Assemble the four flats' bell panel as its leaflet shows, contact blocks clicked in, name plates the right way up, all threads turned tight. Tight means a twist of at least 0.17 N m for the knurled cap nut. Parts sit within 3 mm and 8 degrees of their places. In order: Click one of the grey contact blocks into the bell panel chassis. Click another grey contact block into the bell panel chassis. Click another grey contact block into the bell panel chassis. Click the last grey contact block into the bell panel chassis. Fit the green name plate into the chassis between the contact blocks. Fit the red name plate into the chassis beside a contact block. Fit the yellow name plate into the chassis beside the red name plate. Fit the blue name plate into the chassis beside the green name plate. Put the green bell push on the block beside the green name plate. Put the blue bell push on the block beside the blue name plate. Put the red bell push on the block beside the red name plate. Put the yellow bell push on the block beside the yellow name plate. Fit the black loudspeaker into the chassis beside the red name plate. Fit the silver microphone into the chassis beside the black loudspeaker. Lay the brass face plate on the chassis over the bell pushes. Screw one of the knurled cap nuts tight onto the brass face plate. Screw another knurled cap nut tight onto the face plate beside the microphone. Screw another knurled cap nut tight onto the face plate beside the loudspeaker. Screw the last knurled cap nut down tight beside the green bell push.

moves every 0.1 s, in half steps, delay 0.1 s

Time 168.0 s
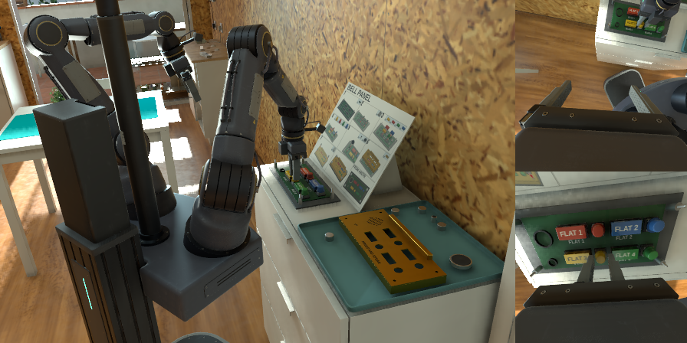C525 R520660577500600500524500403025e494548527 L446595598529595509532500405110e366537545

R547470427
R563478410
R567486405e530478444
R569492401
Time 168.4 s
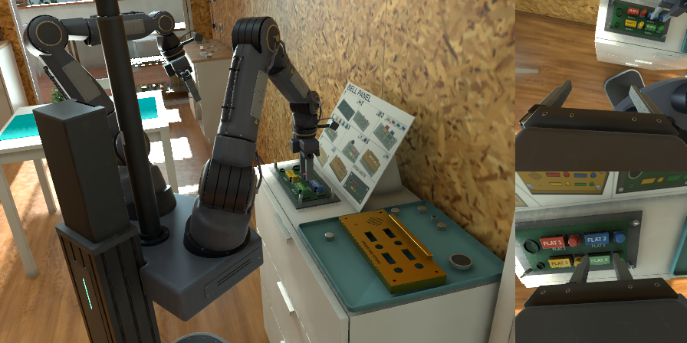C525 R532654561500600500524500403058e499541515 L446595598529595509532500405110e366537545

R567496401
R567498401
R567498403
R569498403
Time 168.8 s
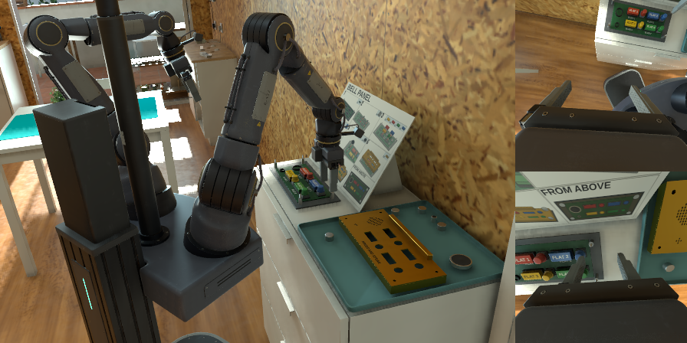C525 R544654543500600500524500403060e505539506 L446595598529595509532500405110e366537545

R569500403
R569500405
R569498405
R569498405
